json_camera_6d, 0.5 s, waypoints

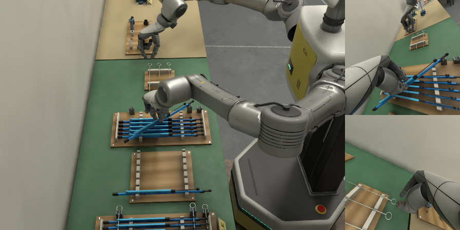R -98 -247 1583, -1 83 55, -100 -2 2, 4, tips 16 36 134, 17 65 136, 7 47 80, -11 43 72. L -46 9 1291, 1 71 71, 58 57 -58, 0, tips 17 -42 135, 26 -59 136, 6 -59 135, -11 -46 60. Base. Camera 1002, 0 -70 -71
{"right": {"position": [-0.098, -0.247, 1.583], "rotation": [-0.027, 0.550, -0.835, -1.000, -0.020, 0.019], "gripper": 0.004, "thumb": [0.016, 0.036, 0.134], "index": [0.017, 0.065, 0.136], "middle": [0.007, 0.047, 0.080], "ring": [-0.011, 0.043, 0.072]}, "left": {"position": [-0.046, 0.009, 1.291], "rotation": [0.813, -0.416, 0.408, 0.582, 0.572, -0.578], "gripper": 0.000, "thumb": [0.017, -0.042, 0.135], "index": [0.026, -0.059, 0.136], "middle": [0.006, -0.059, 0.135], "ring": [-0.011, -0.046, 0.060]}, "base": [0.000, 0.000, 0.000]}

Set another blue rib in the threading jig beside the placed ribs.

{"right": {"position": [-0.098, -0.247, 1.583], "rotation": [-0.026, 0.556, -0.831, -1.000, -0.016, 0.021], "gripper": 0.004, "thumb": [0.016, 0.037, 0.134], "index": [0.017, 0.065, 0.135], "middle": [0.007, 0.047, 0.081], "ring": [-0.011, 0.044, 0.072]}, "left": {"position": [-0.050, -0.025, 1.337], "rotation": [0.999, -0.031, 0.026, 0.040, 0.714, -0.699], "gripper": 0.001, "thumb": [0.017, -0.054, 0.131], "index": [0.024, -0.054, 0.134], "middle": [0.006, -0.053, 0.133], "ring": [-0.011, -0.046, 0.060]}, "base": [0.000, 0.000, 0.000]}
